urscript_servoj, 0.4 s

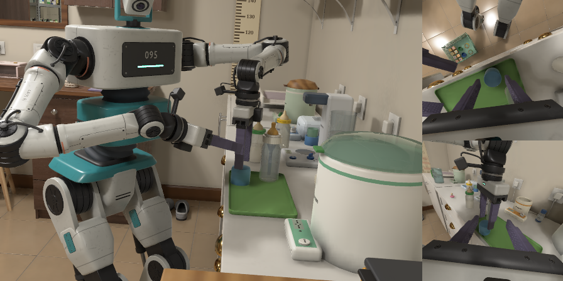R joints 43 47 -56 119 -85 35 -35, 414 33 140, 17 93 -32, 98 -17 0, 80. L joints 98 35 -101 111 -85 82 -82, 407 125 71, -1 1 -100, -39 92 1, 71. Torso joints 312. Base. Camera 1126 -909 453, -61 75 -25, 77 64 6
servoj([0.7427, 0.8211, -0.9857, 2.0849, -1.4886, 0.6123, -0.6152]) # right
rq_move(95) # right
servoj([1.7162, 0.6179, -1.7620, 1.9392, -1.4919, 1.4385, -1.4374]) # left
rq_move(114) # left
set_torso([0.312])
set_base([0.000, 0.000, 0.0000])

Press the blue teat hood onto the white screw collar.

servoj([1.6657, 0.6226, -1.7913, 1.9479, -1.5620, 1.3873, -1.4250]) # left
rq_move(119) # left
set_base([0.000, 0.000, 0.0001])
